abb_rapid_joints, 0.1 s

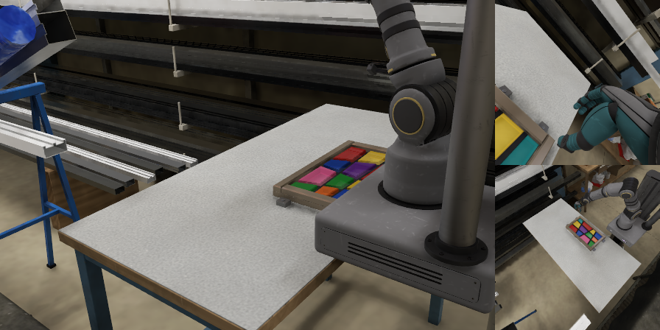R joints 15 28 -51 115 7 14 28, 260 -419 161, 0 0 -100, 1 -100 0, 50, tips 12 8 104, 18 70 106, 3 70 105. Torso joints 583. Base. Camera -242 851 575, 59 -70 -39, -77 -63 -4
MoveAbsJ [14.7,27.8,-50.6,115.1,6.6,14.1,27.9], vmax, fine, tool0;
g_MoveTo 50.1;
Set_thumb [12.3,7.8,104.4];
Set_index [17.6,70.5,105.6];
Set_middle [3.4,70.4,105.4];
Set_torso [582.6];
Set_base [0.0,0.0,0.0];

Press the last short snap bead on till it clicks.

MoveAbsJ [13.7,25.1,-52.9,115.6,5.1,15.9,27.1], vmax, fine, tool0;
g_MoveTo 50.2;
Set_thumb [12.4,7.8,104.4];
Set_index [17.6,70.6,105.6];
Set_middle [3.5,70.6,105.4];
Set_base [-0.2,0.1,0.0];
